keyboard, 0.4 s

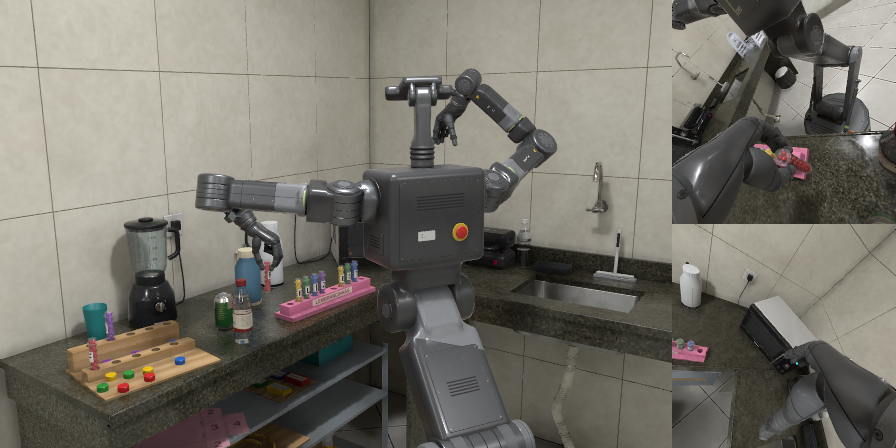R 368 142 2126, 0 100 0, -40 0 92, 96, tips 15 -12 123, 21 106 124, 4 106 125, -13 107 122, -28 104 102. L -219 496 1850, 0 100 0, -100 0 9, 13, tips 15 -33 124, 24 -62 125, 6 -59 125, -10 -42 56, -22 -42 51. Base. Camera 681, 0 19 98, 100 1 0

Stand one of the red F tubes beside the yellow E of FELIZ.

R> w1 L> d47 f24 w35 e22 x13
